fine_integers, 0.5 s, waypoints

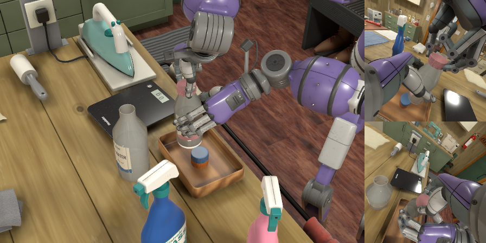R 492 -330 236, 0 0 -100, -60 -80 0, 34, tips 18 23 124, 22 72 125, 5 71 124, -10 43 56. L 488 -327 161, 14 -81 -57, -99 -16 -1, 85, tips 15 3 124, 21 -97 126, 4 -97 125, -12 -98 122. Camera 1203 178 917, -60 -44 -67, -58 81 -2
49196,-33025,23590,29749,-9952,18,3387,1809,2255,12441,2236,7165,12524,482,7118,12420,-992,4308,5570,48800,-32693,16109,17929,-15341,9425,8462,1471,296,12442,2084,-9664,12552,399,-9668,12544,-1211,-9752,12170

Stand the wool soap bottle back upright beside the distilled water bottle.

58848,-31046,23751,31464,-279,-76,1868,1785,6199,10806,2095,4932,11818,594,5192,11613,-991,4316,5572,47547,-25292,21441,17915,-15345,9413,8732,1480,386,12443,2088,-9802,12541,404,-9748,12536,-1204,-9929,12157
